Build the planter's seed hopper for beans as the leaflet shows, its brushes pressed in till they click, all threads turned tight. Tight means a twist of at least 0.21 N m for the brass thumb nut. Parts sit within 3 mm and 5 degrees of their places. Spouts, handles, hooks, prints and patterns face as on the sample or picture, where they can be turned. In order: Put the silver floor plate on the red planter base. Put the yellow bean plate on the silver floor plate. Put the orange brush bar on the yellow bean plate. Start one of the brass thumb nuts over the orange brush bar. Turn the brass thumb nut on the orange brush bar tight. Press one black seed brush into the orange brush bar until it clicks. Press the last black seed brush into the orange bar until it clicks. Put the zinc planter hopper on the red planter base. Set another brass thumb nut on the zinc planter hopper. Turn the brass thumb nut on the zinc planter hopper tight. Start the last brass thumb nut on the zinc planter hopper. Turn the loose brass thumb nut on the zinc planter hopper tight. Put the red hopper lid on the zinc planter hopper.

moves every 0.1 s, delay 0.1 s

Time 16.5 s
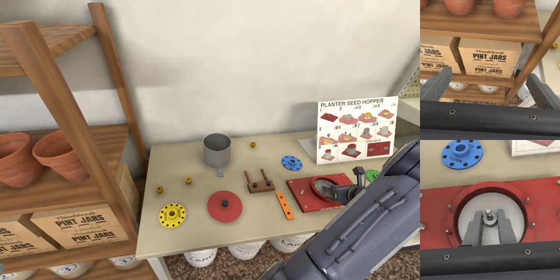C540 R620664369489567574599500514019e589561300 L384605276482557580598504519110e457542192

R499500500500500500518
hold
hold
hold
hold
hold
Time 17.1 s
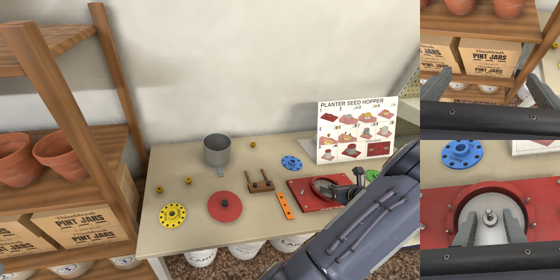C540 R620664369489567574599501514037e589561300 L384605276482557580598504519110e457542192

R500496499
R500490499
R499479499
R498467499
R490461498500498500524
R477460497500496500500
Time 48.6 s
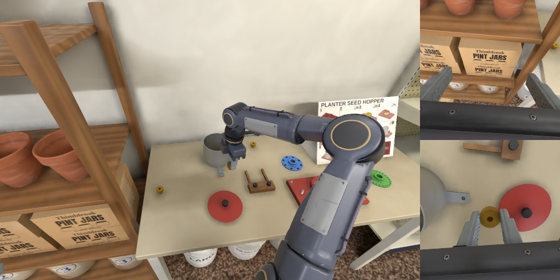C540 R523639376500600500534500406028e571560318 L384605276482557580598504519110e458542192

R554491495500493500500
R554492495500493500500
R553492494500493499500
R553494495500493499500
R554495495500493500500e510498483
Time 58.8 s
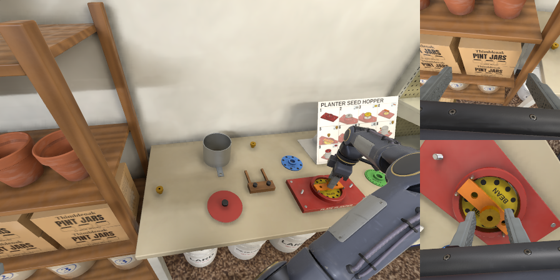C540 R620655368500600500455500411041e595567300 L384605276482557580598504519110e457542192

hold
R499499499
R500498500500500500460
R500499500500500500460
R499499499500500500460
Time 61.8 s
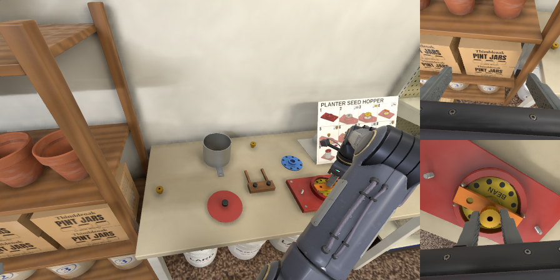C540 R621656368500600500581500559029e581561310 L384604276482557580598504519110e457542192

R499498500500551500500e496499504
R499498500500544500500
R499498500500531500500
R499498500500513500500
R499498500500503500500
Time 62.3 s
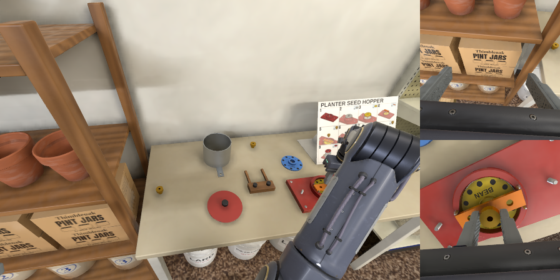C540 R620656368500600500598500479029e578561313 L384605276482557580598504519110e457542192

hold
hold
R499498500500499500513
hold
hold
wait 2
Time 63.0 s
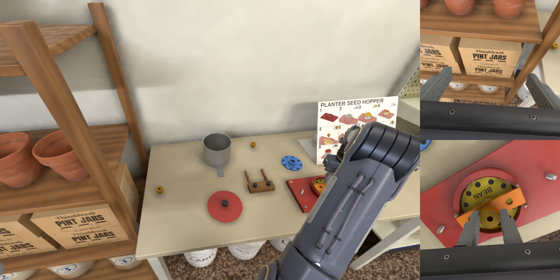C540 R620656368500600500597500476031e578561313 L384605276482557580598504519110e457542192

hold
R500499498500491500500
R500500498500476500500
R499500499500463500500
R499499499500453500500
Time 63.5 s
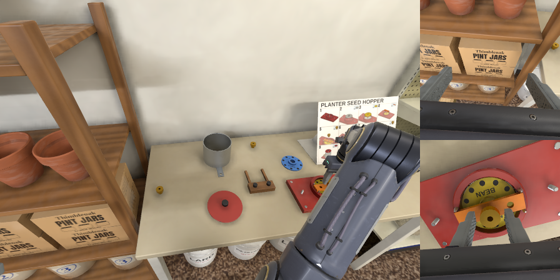C540 R621656368500600500600500500042e579561312 L384605276482557580598504519110e457542192

R500498499500447500500
R500499499500447500500
R500499499500448500500e509502493
R499499499500447500500
R499499499500445500500
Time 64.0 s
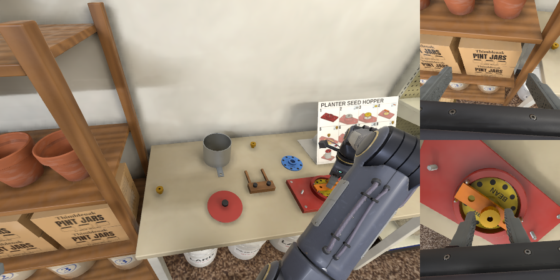C540 R620656368500600500565500576042e582561309 L384605276482557580598504519110e457542192

R499499499500445500500
R499499499500447500500
R500499499500447500500e509504494
R500499500500446500500
R500499500500447500500
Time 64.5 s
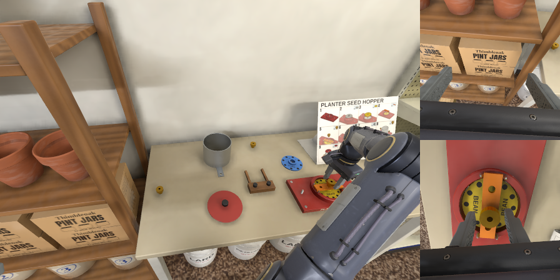C540 R620656368500600500459500591042e586562306 L384605276482557580598504519110e457542192

R499499499500447500500
R499499499500446500500
R499500499500447500500e509505494
R499499499500446500500
R500499499500446500500
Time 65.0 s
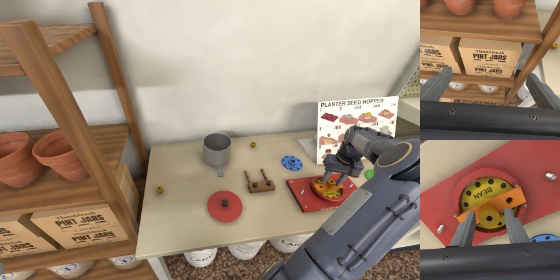C540 R620656368500600500401500514042e590564303 L384604276482557580598504519110e457542192

R499499500500447500500
R499499499500447500500
R499499499500447500500e509505494
R499499499500449500500
R500499500500456500500
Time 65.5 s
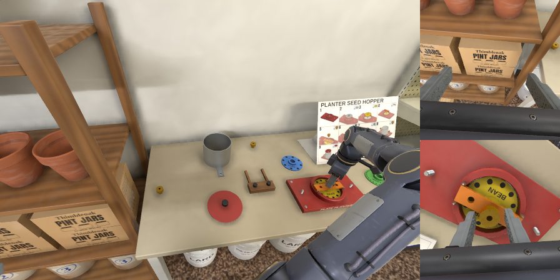C540 R620656368500600500435500424042e594567301 L384605276482557580598504519110e457542192

R499499500500470500500
R499499499500486500500
hold
hold
R499500499500501500460
R499500499500500500460
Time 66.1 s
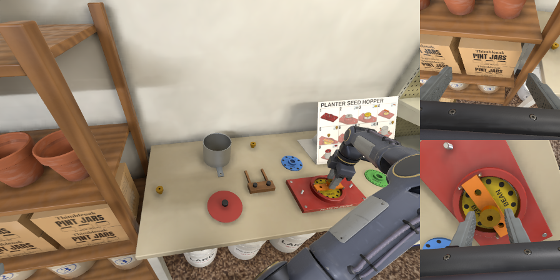C540 R620656368500600500467499406042e596568300 L384605276482557580598504519110e457542192

R500499500500500500460
hold
R499499499500500499470
hold
R499499499500509500500
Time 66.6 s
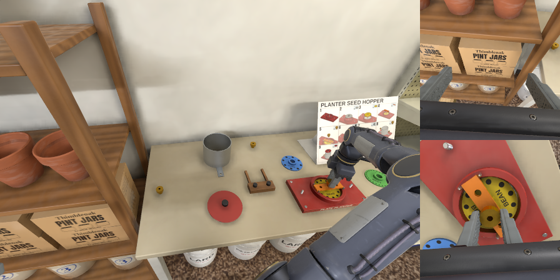C540 R620656368500600499467499406028e596568300 L384605276482557580598504519110e457542192

R499499499501524500500
R499499499501538500500
R499499499500547500500e495497503
R499499499500551500500
R499499499500553500500
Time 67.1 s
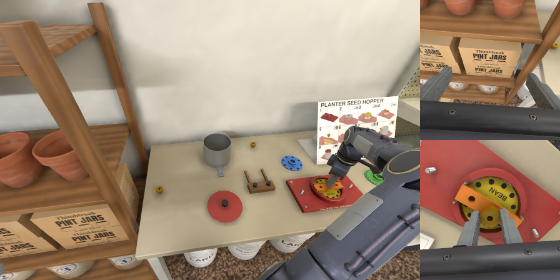C540 R620656368500600500424500435028e594566301 L384605276482557580598504519110e457542192

R499499499500554500500
R499499499500553500500
R499499499500554500500
R499498499500555500500e495497504
R499498499500554500500
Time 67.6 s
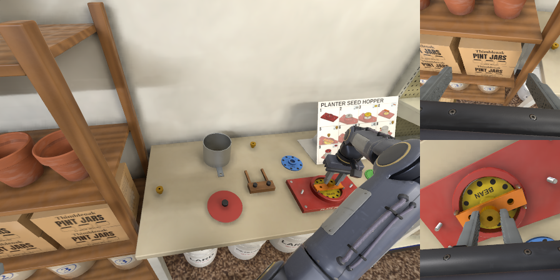C540 R620656368500600500404500528028e589564304 L384605276482557580598504519110e457542192

R499498499500554500500
R499498499500553500500
R499498499500554500500
R499498499500554500500
R498498499499553500500e495499504
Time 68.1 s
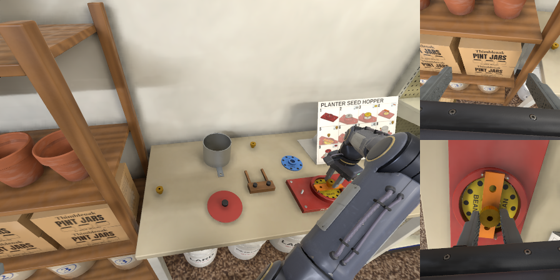C540 R621656368500600500474500597028e586562307 L384605276482557580598504519110e457542192

R498498499499554500500
R498498499500553500500
R499498499500554500500
R499498500500553500500
R499498500500553500500
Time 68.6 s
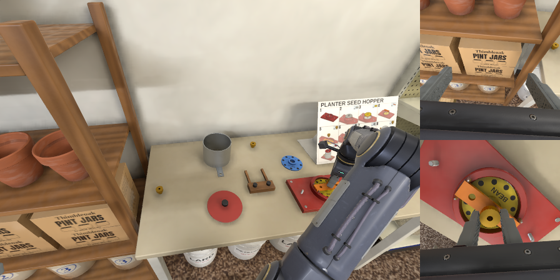C540 R620656368500600500560500580028e582561309 L384604276482557580598504519110e457542192

R499498500500553500500e495499505
R499498500500550500500
R499498500500545500500
R499498500500531500500
R499498500500515500500
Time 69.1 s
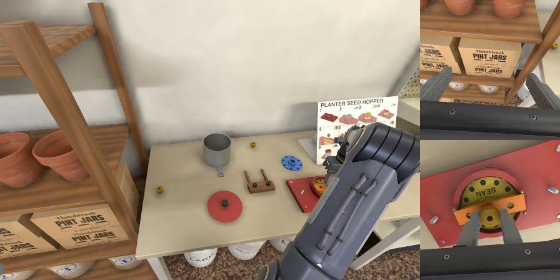C540 R620656368500600500599500489028e579561312 L384605276482557580598504519110e457542192

hold
hold
R499498500500499500513
hold
hold
hold
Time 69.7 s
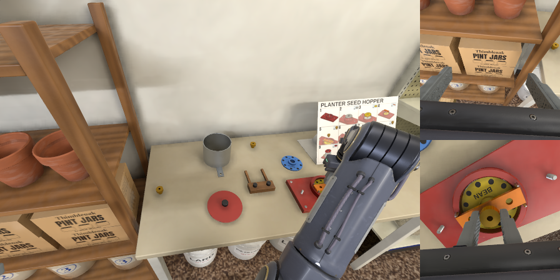C540 R620656368500600500597500476028e578561313 L384605276482557580598504519110e457542192

hold
hold
R500499498500497500500
R500499498500484500500
R499499499500469500500
